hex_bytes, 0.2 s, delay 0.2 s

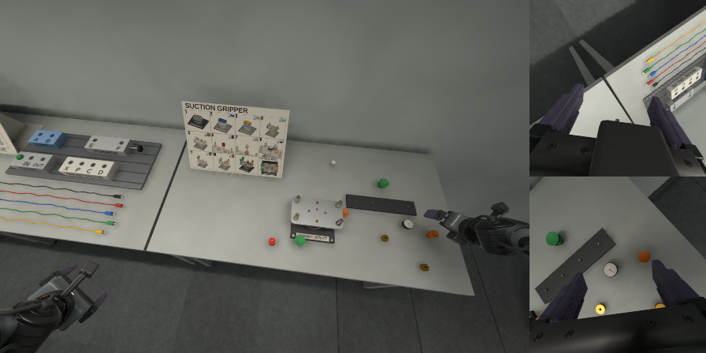R 585 687 208, 20 88 42, 80 10 -59, 92. L -455 606 24, -32 88 35, -64 -47 61, 94. Base. Camera 849, 0 87 49, 100 0 0

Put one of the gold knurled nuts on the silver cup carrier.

60689F8AA8B25FC42D8F7800800800800800800000800800800
